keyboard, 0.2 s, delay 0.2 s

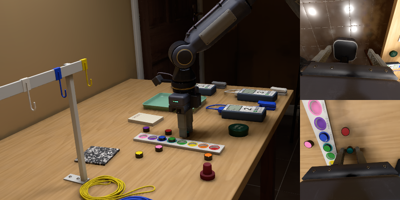R 75 411 971, 0 100 0, 49 0 87, 32. L 445 165 628, 0 100 0, -79 0 61, 110. Camera 429, -2 31 95, 100 7 0

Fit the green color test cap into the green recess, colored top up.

R> a14 r13 s14
